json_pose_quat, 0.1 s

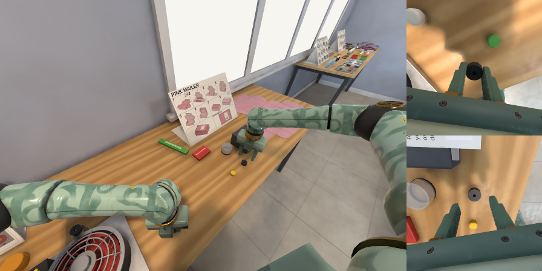R 483 -361 867, 0 0 -100, -79 -61 0, 50. L 313 15 846, 0 0 -100, -31 -95 0, 26. Base. Camera 143 -28 1385, 70 -25 -67, -34 -94 0
{"right": {"position": [0.483, -0.361, 0.867], "rotation": [0.002, -0.897, 0.442, -0.001], "gripper": 0.050}, "left": {"position": [0.313, 0.015, 0.846], "rotation": [0.001, -0.988, 0.155, -0.002], "gripper": 0.026}, "base": [0.000, 0.000, 0.000]}

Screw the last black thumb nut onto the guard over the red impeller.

{"right": {"rotation": [0.002, -0.896, 0.443, -0.002]}, "left": {"position": [0.313, 0.015, 0.856], "rotation": [0.001, -1.000, -0.022, -0.001], "gripper": 0.016}, "base": [0.000, 0.000, -0.001]}
